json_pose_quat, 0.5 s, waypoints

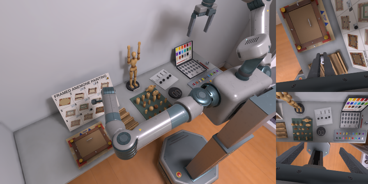R 442 -22 601, 0 0 -100, 0 -100 0, 128. L 366 648 153, 1 10 -99, 100 -8 0, 11. Base. Camera -229 780 1132, 56 -33 -76, -46 -89 5
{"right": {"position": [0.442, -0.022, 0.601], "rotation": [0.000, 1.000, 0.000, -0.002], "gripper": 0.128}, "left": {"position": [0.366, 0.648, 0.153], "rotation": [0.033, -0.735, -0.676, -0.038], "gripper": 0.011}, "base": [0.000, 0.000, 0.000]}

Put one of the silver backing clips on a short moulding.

{"left": {"position": [0.322, 0.729, 0.090], "rotation": [0.039, -0.662, -0.747, -0.033], "gripper": 0.000}}
